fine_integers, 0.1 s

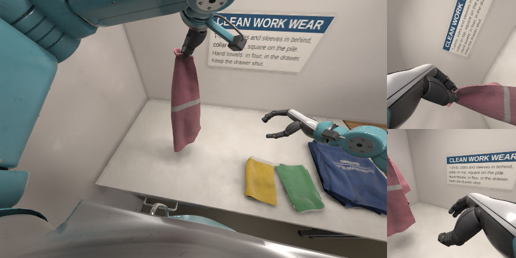R 463 -208 1163, 7 70 -71, 98 9 19, 55, tips 15 12 124, 21 82 125, 4 82 125. L 493 103 1387, 22 45 -86, -97 7 -21, 2, tips 14 -38 125, 21 -53 126, 4 -55 126. Base. Head 10 50. Camera 100 13 1532, 63 11 -77, 18 -98 0
46291,-20792,116309,-16501,-19611,-8724,5514,1521,1185,12410,2130,8167,12508,431,8233,12537,49279,10314,138690,-18445,18782,2385,180,1359,-3752,12514,2123,-5323,12594,360,-5540,12617,0,0,0,1760,8726

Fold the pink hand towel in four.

46628,-20202,114711,-15762,-19165,-8846,5587,1531,1142,12409,2126,8199,12508,435,8265,12540,49046,9610,138678,-17750,19394,2138,0,2032,-7755,10388,1852,-2771,11210,484,-4141,11842,-4,-10,0,1754,8727
